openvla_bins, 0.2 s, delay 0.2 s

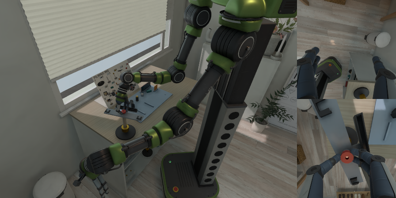R -170 81 1198, 1 79 62, 51 -53 68, 23, tips 0 -21 144, 12 18 145, -12 20 146. L -250 377 795, -10 82 57, -84 -37 39, 126, tips 0 75 145, 12 -74 147, -12 -74 147. Base. Camera 1803, 1 -80 -60

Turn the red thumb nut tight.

128 128 128 128 99 104 65 128 125 128 128 131 128 128 130 128 128 128 128 128 128 128 255 128 128 128 128 128 128 128 128 128 128 128 128
